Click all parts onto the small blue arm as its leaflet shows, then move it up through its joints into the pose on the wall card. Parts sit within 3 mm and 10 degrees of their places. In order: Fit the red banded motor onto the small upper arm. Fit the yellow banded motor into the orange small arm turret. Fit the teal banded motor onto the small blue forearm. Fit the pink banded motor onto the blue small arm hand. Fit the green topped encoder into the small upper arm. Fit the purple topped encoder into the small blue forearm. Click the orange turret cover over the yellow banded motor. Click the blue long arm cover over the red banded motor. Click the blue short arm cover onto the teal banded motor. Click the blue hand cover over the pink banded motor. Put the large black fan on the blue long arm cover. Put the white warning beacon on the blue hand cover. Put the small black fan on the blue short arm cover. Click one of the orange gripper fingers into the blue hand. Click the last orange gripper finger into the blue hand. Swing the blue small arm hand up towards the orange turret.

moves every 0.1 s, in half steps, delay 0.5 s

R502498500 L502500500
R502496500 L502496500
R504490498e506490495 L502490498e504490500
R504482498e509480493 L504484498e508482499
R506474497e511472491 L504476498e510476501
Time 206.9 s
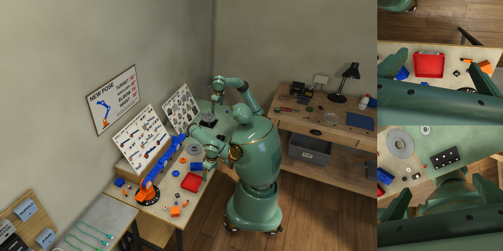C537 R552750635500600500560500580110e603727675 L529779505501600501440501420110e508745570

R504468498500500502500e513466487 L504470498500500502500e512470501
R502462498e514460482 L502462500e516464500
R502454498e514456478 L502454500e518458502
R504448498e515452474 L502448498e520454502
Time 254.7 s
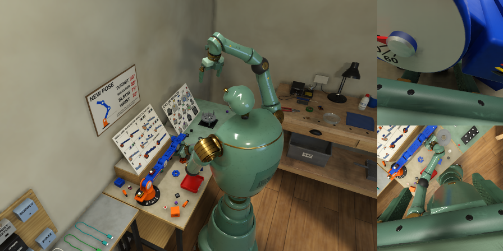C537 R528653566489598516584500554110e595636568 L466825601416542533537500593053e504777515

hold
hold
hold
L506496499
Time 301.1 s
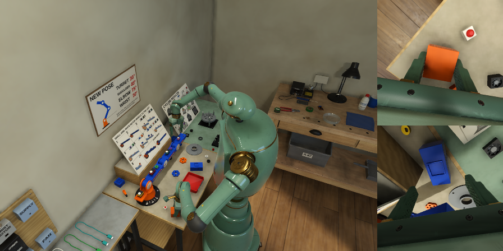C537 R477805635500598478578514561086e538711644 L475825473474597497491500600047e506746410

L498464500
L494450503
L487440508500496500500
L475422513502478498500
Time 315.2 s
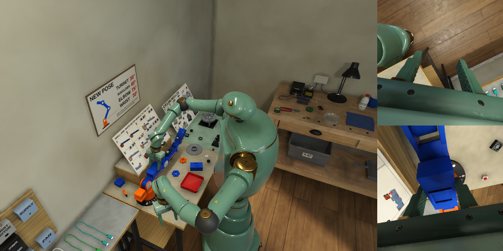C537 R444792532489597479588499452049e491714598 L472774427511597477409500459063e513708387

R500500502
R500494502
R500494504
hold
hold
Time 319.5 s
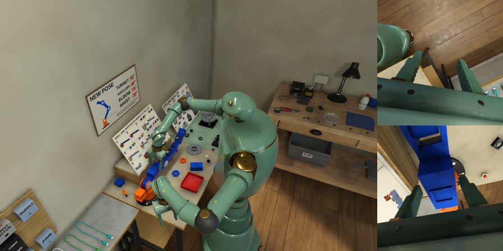C537 R444790533486595473588500452068e493715603 L472774427511597477409500459063e513708387

R611494556506544483500
R617504559506546481500
R617512557508548483500
R613530556510548483500
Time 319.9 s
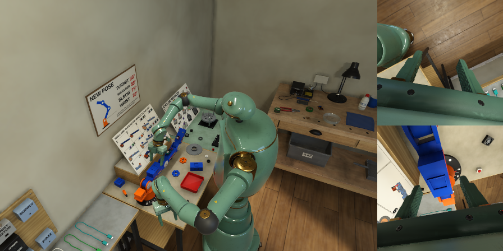C537 R451780536487596475583497445068e495708609 L472774427511597477409501459063e513708387

R607552555510550483500
R588578549510552485500
R571596542511552487500
R566600535511548489500
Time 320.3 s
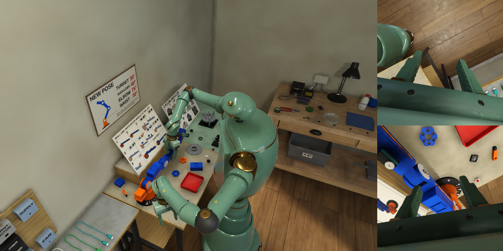C537 R475780548490598483559492420068e505706622 L472774427511597477409501459063e513708387

R564590529511542493500e510552499
R553566522508532495500
R540542516506520497500
R521522510504510498500
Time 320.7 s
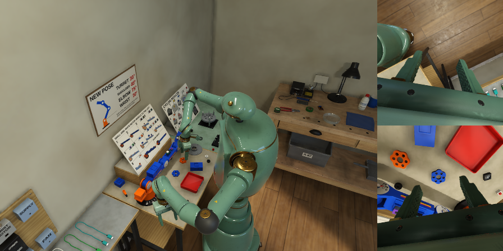C537 R495796558496600493524494403068e511715628 L472774427511597477409500459063e513708387

hold
R502500500500500500500
hold
hold
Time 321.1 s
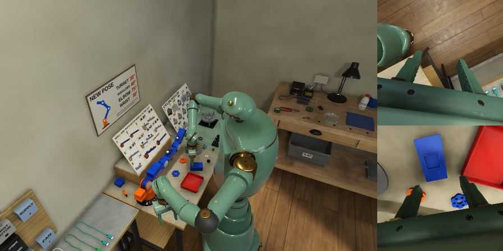C537 R506811563500600499499499400068e514725628 L472774427511597477409500459063e513708387

R519512504
R533526506500498500500
R529534505
R512534503
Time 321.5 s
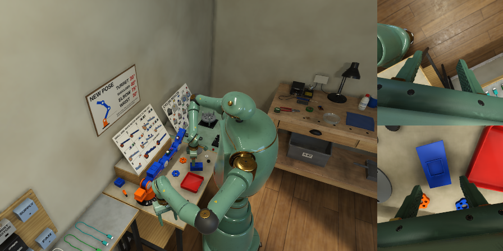C537 R507812563500600500498500400068e514725628 L472774427511597477409500459063e513708387

R502534502
R500532500
R502530500
R502528500
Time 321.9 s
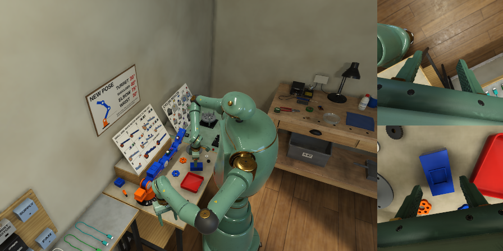C537 R512817564500600500499500400068e516729629 L472774427511597477409500459063e513708387

R500518500
hold
hold
hold
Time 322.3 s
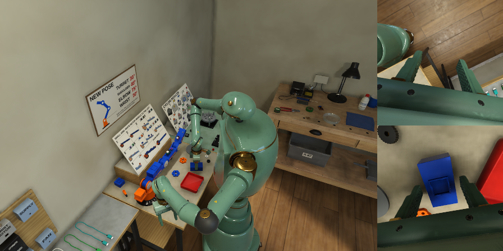C537 R512824564500600500499500400068e516733627 L472774427511597477409500459063e513708387

R500498500498500502460
R500498500498500500460
R502500500500500500460
R500500500500500500490
R502500500500500500490
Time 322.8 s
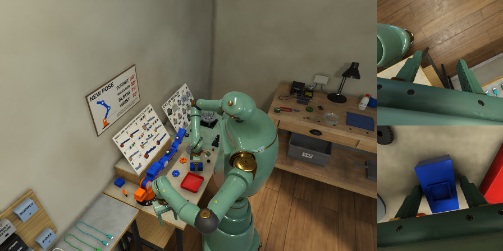C537 R512826564500600500499500400068e516734627 L472774427511597477409500459063e513708387

R500500500500500500490
R500490500e494490499
R498472500
R488458499
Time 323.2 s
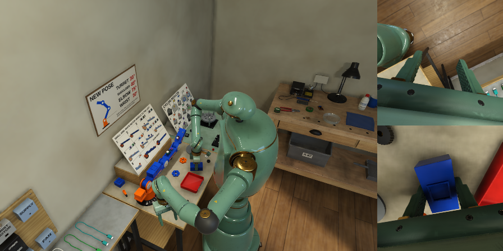C537 R512826564500600499499499400049e517734627 L472774427511597477409500459063e513708387

R472452497
R451440497500488500500
R434420499500468500500
R430404504502452500500
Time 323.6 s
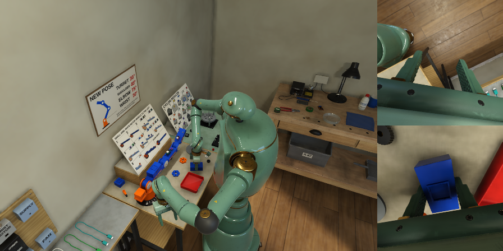C537 R512824564500600499499499400049e516732627 L472774427511597477409500459063e513708387

R434392505502438500500
R445390510500430500500e496414504
R458398519500428500500e509420509
R462426524500428500500e513438509
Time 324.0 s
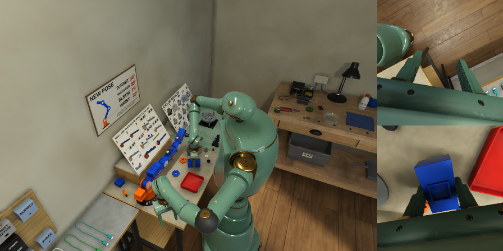C537 R504812564499600499505499400049e513723629 L472774427511597477409500459063e513708387

R459466527502430498500
R450492524502440500500
R448500518500454500500
R459500511500470500500
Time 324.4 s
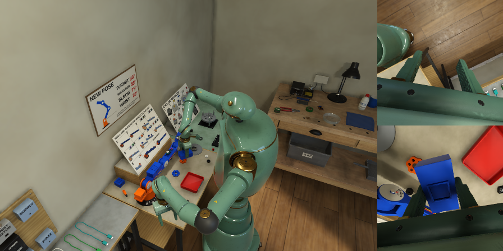C537 R491790566499600499550499414049e513705630 L472774427511597477409500459063e513708387

R480498504
R498498500500498502500
hold
hold
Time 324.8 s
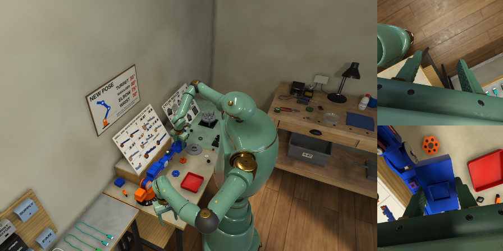C537 R481783571501600499584499446049e513699629 L472774427511597477409500459063e513708387

hold
R484502502
R466504502500502500500
R458504501
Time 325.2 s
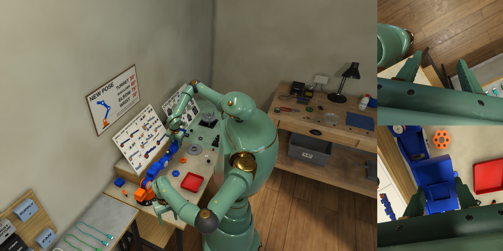C537 R477783572500600499589499454049e512699629 L472774427511597477409500459063e513708387

R458506501500502502500
R470508501
R482512500
R490518501
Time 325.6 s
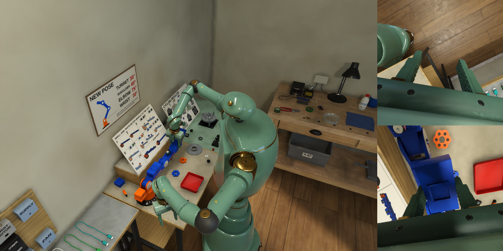C537 R475783572501600499589499454049e511699628 L472774427511597477409500459063e513708387

R496524500
R500528500
R502530500
R502524500
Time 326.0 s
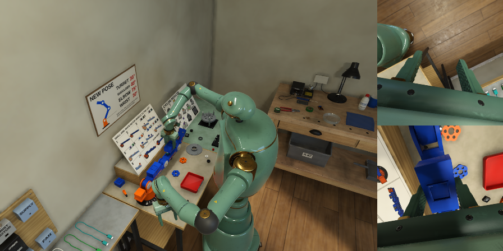C537 R467785573500600500588500453049e507701625 L472774427511597477409500459063e513708387

R502516500
R500510500
R500508502
R500506502
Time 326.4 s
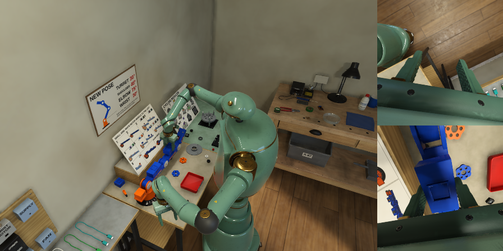C537 R466791573500600500588500453049e506704624 L472774427511597477409500459063e513708387

R500508502
R500508502500502502500
R500512502
R500514502
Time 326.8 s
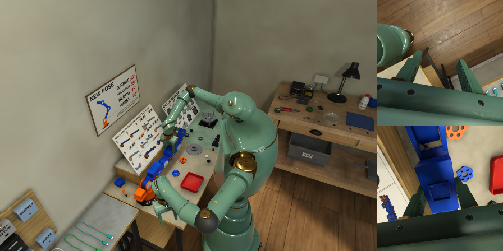C537 R466794573500600499588500453049e506706623 L472774427511597477409500459063e513708387

hold
R500512502
R500508502
hold
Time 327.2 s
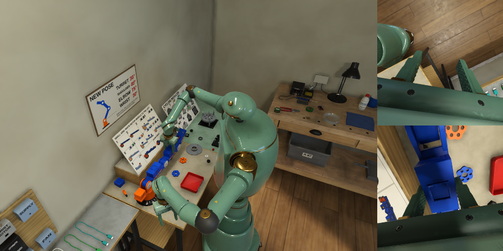C537 R466794573500600499588499453049e506706623 L472774427511597477409500459063e513708387

hold
hold
R500508502500502502516
hold
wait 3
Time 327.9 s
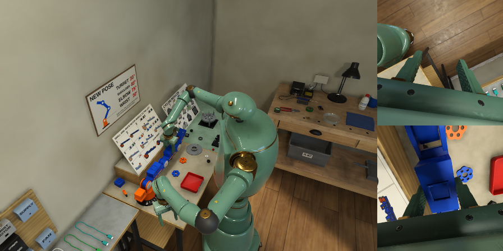C537 R466794573501600499588499453049e506706623 L472774427511597477409500459063e513708387

R502498500
R502488500
R500472500
R500458500
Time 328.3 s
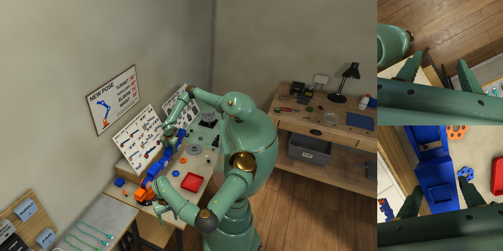C537 R466796573500600499588500452065e506707623 L472774427511597477409500459063e513708387

R502452500
R502442500
R500426500
R500426500
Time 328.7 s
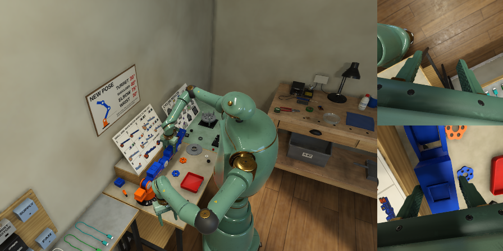C537 R466793573500600499588500452065e506705624 L472774427511597477409500459063e513708387

R502438500e510464503
R502460500e506472499
R500482500
hold
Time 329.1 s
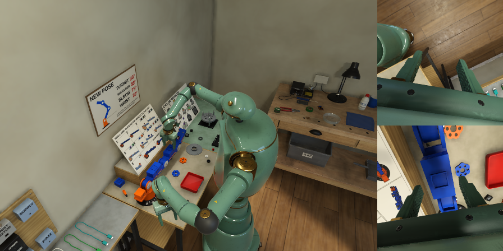C537 R466780573499600499588500452065e509699626 L472774427511597477409500459063e513708387

hold
R502500500
B500500498
B500500493
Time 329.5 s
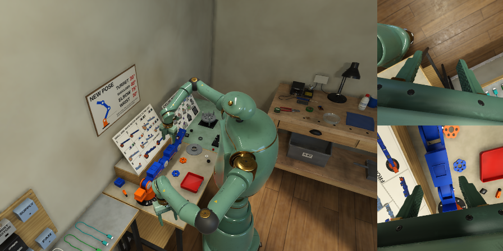C537 R466771573499600499588500452065e510693626 L472774427511597477409500459063e513708387

B500501484
B500501474
B501501466
B501501458
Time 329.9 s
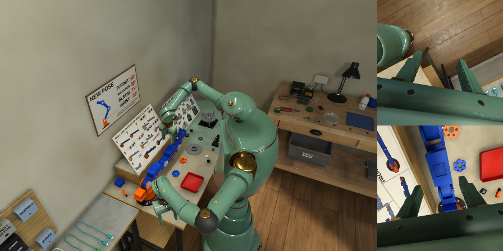C537 R466771573500600499588500452065e510693626 L472774427511597477409500459063e513708387

B501502450
B501502444
B501502437
B501502432
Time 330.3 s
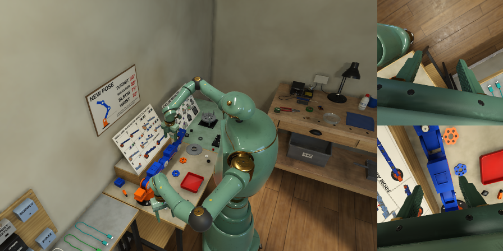C537 R471771580500600499584500446065e519693630 L466774435509597476406500466063e504708392

B501502427
B501503423
B501503421
B501503418
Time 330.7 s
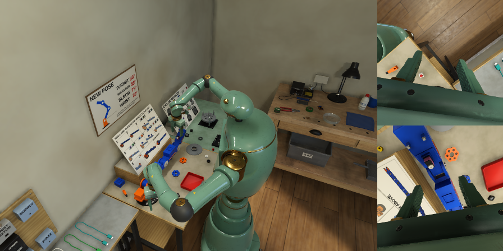C537 R484771595500600499574500433065e539693637 L454774453505597475402501482063e485708404

B502503417
B502502418
B501502419
B501503422
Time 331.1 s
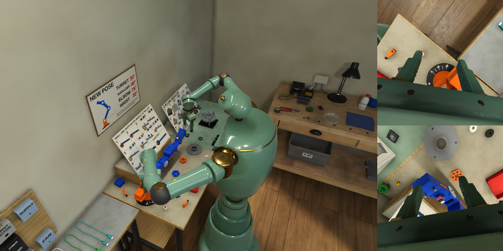C537 R505771613499600499557500418065e568693640 L444774480499597474400501505063e463708426

B501503425
B501502429
B501502434
B501502439
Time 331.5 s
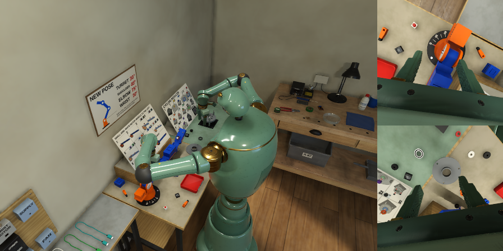C537 R532771625499600500534500406065e600693636 L440774512493597475404501529063e445708455

B501502445
B501502453
B501501461
B501501469
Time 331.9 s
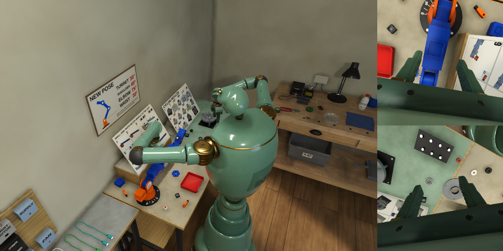C537 R557771631499600500513500401065e626693626 L443774540488597477413501549063e435708483

B500501477
B500500486
hold
hold
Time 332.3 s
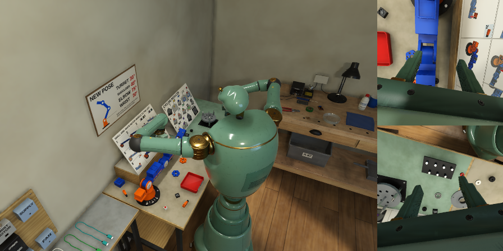C537 R574771631499600500499500400065e642693617 L448774558485597479421501561063e432708502

hold
hold
hold
L500498496500500500533
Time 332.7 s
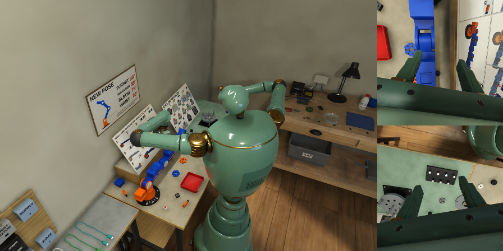C537 R580771631499600500494500400065e647693613 L451774563484597480424500565063e432708509

L492500479502500500500
L481500456506498497500
L468500427510498497500
L460500408514498496500
L456500396514496496500
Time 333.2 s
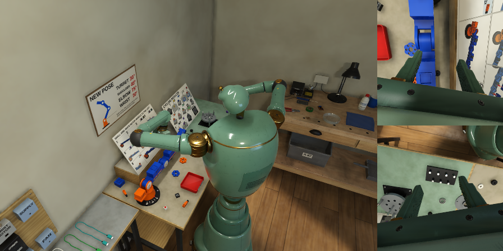C537 R580771631499600500494500400065e647693613 L451774563484597480424500565063e432708508

L454500394513496494500
L452500393513496494500
L450500395514496496500
L444500398514496496500e567500376
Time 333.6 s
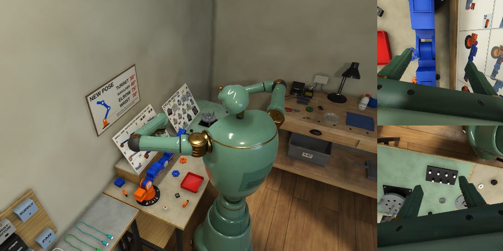C537 R580771631499600500494500400065e647693613 L445774552485598485423498564096e431709488

L437502404513496494500e567508400
L418502433513496494500e546512441
L400502467512496497500e512510485
L392508510512496497500e479508525
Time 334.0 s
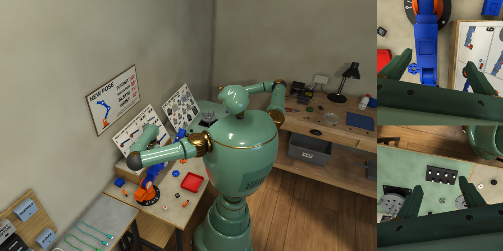C537 R580771631499600500494500400065e647693613 L435774529489599496421493561096e439708456

L394520540514496496500
L407546549514496496500
L420572545514496496500
L439594535514498496500
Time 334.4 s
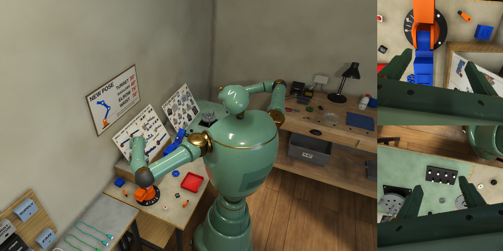C537 R580771630499600500494500400065e647693613 L419774512492600506419490558096e449710442

L457604529514498496500
L466604522514496496500
L470596519512496499500
L475576515510498499500
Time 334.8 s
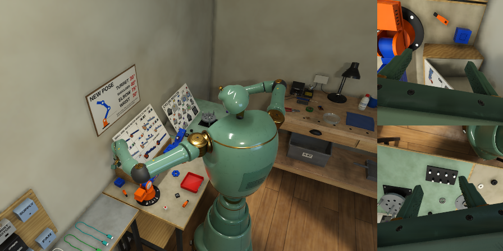C537 R580771631499600500494500400065e647693613 L397782519496599516417488555096e440710456

L485556512508498499500
L495530509
hold
hold
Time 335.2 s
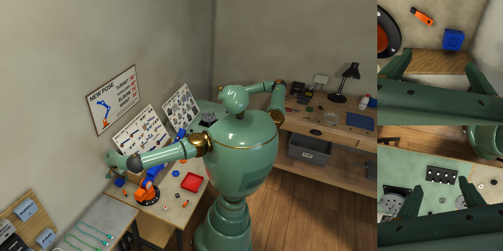C537 R580771631499600500494500400065e647693613 L387804524500597526415486552096e433713473

hold
hold
hold
L502500502
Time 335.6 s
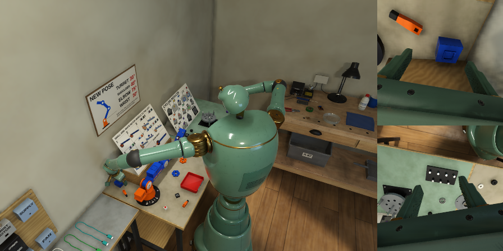C537 R580771631499600500494500400065e647693613 L384814526500595530415484550096e432716479

L504500502
hold
hold
hold
L496508504500494500500
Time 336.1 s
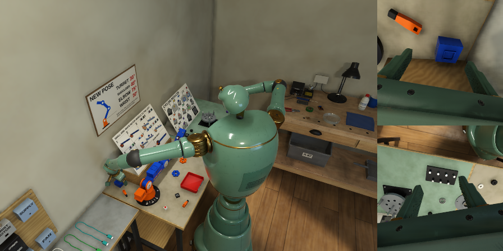C537 R580771631499600500494500400065e647693613 L385814527500595530415484550096e432716479

L493518509500490500500e500518514
L495522511500492500500e500522516
L497524508e502522516
L499524508
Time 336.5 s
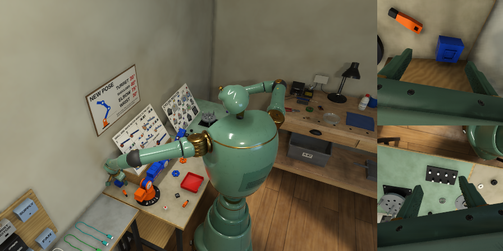C537 R580771631499600500494500400065e647693613 L385814527500595530415484550096e432716479

L501524506
L501522508
L501520506
L500512504
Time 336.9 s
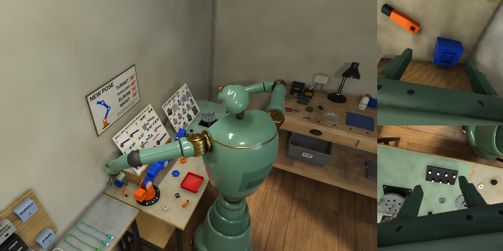C537 R580771631499600500494500400065e647693613 L384818529499595530412484545096e432720483

hold
hold
hold
hold
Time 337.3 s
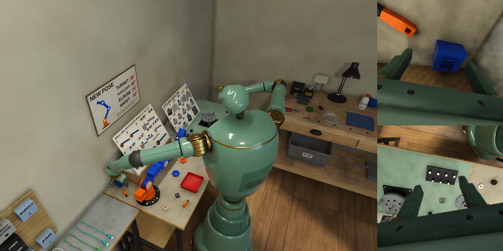C537 R580771631499600500494500400065e647693613 L384824531499595530412484545096e433725487

hold
L498498498
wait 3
L500498500500500500460
L500498500500500500460
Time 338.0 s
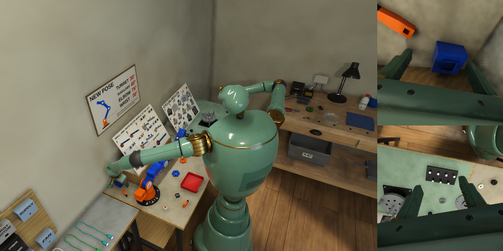C537 R580771631499600500494500400065e647693613 L384824531498595530412484545096e433725487

L500498500500500500460
L500500500500500500460
L500500500500500500490
L502500500500500500490
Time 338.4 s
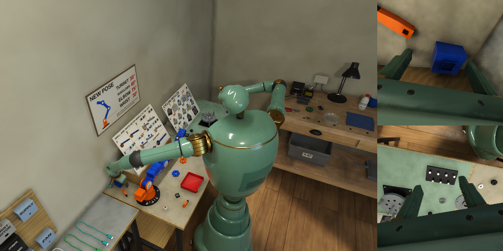C537 R580771631499600500494500400065e647693613 L384824531498595530412484545081e433725487

L502500500500500500490
L500500498
L500490498
L500472498
L502452500
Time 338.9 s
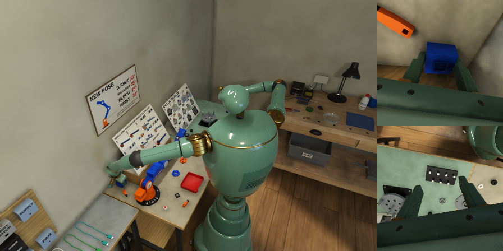C537 R580771631499600500494500400065e647693613 L384824531499595530412484545050e433725487

L506438497
L509420493
L515400490500500498500
L521384488498500496500
L523376487
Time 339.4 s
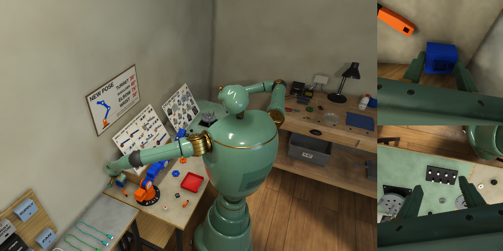C537 R580771631499600500494500400065e647693613 L384820531498595530412484545050e432721484

L523376487500500496500
L523376487499500494500
L528380483
L542384475498500496500
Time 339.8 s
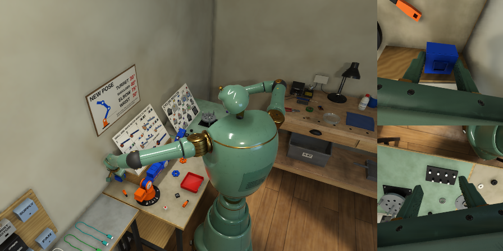C537 R580771631499600500494500400065e647693613 L386801529498596529412485545050e434712469

L562404463497500494500
L585436450e547494432
L604466460499502494500e549500436
L616486491499502494500e539498453
